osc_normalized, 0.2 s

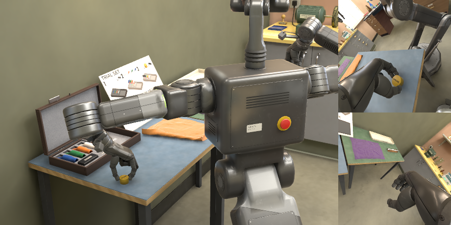R 401 -378 282, 1 0 -100, 99 -17 1, 36, tips 15 21 125, 21 72 125, 4 73 125, -12 73 122, -27 75 109. L 195 398 25, 0 0 -100, 5 100 0, 29, tips 15 -24 125, 24 -68 126, 6 -68 126, -10 -41 65, -22 -39 60. Base. Camera -1264 649 862, 89 -26 -37, -29 -96 -2

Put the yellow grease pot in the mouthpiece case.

[0.000, 0.000, 0.000, 0.000, 0.000, 0.000, 0.24, 0.000, 0.000, 0.000, 0.000, 0.000, 0.000, 0.000, 0.000, 0.000, 0.000, 0.000, 0.000, 0.000, 0.000, 0.000, 0.000, 0.000, 0.000, 0.000, 0.000, 0.000, 0.78, 0.019, -0.159, -0.071, -0.012, 0.081, -0.030, -0.004, 0.074, -0.034, 0.000, 0.001, -0.012, 0.002, 0.000, -0.006, 0.000, 0.000, 0.000]
